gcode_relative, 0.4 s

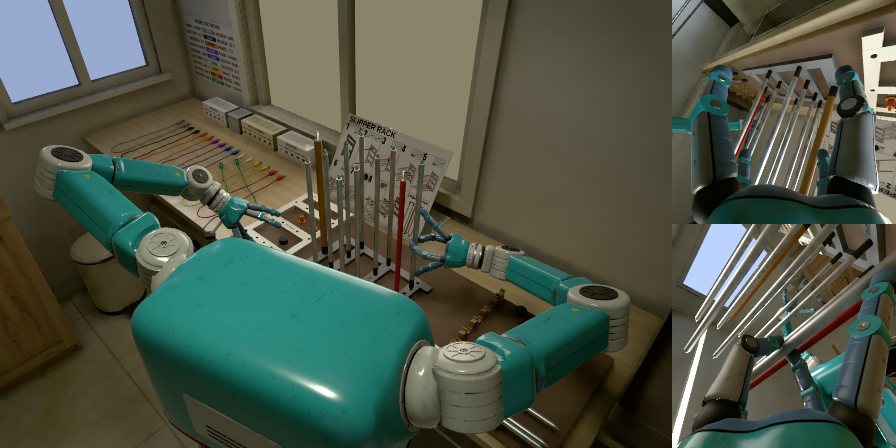R 494 -45 208, -11 99 0, -99 -11 0, 5, tips 0 -9 122, 96 0 109, 0 9 123, -96 0 109. L 377 321 191, 23 -72 -66, 9 69 -72, 126, tips 0 73 123, 73 0 123, 0 -73 123, -73 0 123. Base. Camera -363 -321 946, 69 40 -61, 48 -88 -3

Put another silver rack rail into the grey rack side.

T1 G91 G1 X0.4 Y0.2 Z-4.0 A0.0 B0.4 C0.0 S0.0
